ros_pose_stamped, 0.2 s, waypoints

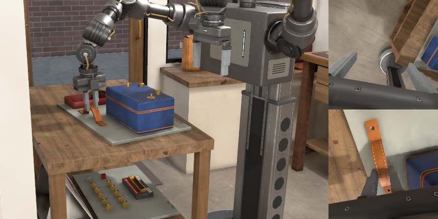R 625 -198 57, -7 0 -100, -100 5 7, 23. L 505 311 292, 0 0 -100, 0 -100 0, 110. Base. Camera 1415 1323 586, -57 -77 -30, -81 59 2
right_pose: {position: {x: 0.6253, y: -0.1977, z: 0.0574}, orientation: {x: 0.690, y: -0.723, z: -0.025, w: 0.025}}
right_gripper: {position: 0.0235}
left_pose: {position: {x: 0.5051, y: 0.3107, z: 0.2915}, orientation: {x: 1.000, y: 0.000, z: 0.000, w: 0.000}}
left_gripper: {position: 0.1100}
base: {forward: 0.0000, left: 0.0000, turn_left: 0.000}

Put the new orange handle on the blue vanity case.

right_pose: {position: {x: 0.6255, y: -0.1976, z: 0.0612}, orientation: {x: 0.690, y: -0.723, z: -0.025, w: 0.025}}
right_gripper: {position: 0.0134}
left_pose: {position: {x: 0.5050, y: 0.3108, z: 0.2915}, orientation: {x: 1.000, y: 0.000, z: 0.000, w: 0.000}}
